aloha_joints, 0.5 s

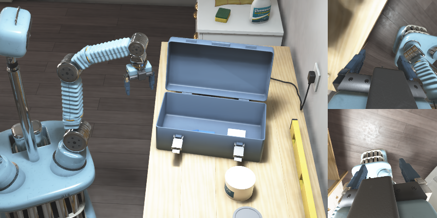R joints -22 10 2 69 -20 109 19, 424 -203 37, 0 0 -100, 0 -100 0, 94. L joints 63 -24 7 76 -9 111 -61, 151 474 64, 0 0 -100, 0 -100 0, 94. Torso joints 211. Camera 1745 -34 1440, -70 27 -67, 36 93 1
[1.101, -0.420, 0.123, 1.331, -0.153, 1.931, -1.057, 1.00, -0.382, 0.168, 0.034, 1.198, -0.344, 1.903, 0.324, 1.00, 0.211]

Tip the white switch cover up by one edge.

[1.102, -0.431, 0.119, 1.370, -0.150, 1.903, -1.056, 1.00, -0.392, 0.157, 0.014, 1.239, -0.338, 1.873, 0.326, 1.00, 0.252]
